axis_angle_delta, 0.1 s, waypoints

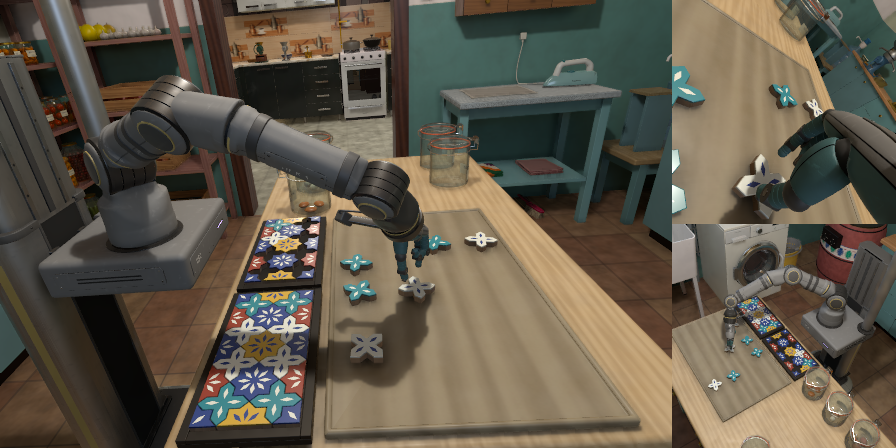R 588 -140 837, 0 1 -100, 62 78 1, 22, tips 12 15 104, 13 63 106, 6 37 63. Base. Camera 491 -727 1223, -4 90 -44, 100 1 -8

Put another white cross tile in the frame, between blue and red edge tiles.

position: 0.8 -0.6 -0.7; rotation: -0.17 0.03 -0.99 3.0; gripper: 2.3; thumb: 0.0 0.0 0.0; index: 0.0 -0.1 0.0; middle: 0.0 0.0 0.0
base: 0.0 0.1 0.0
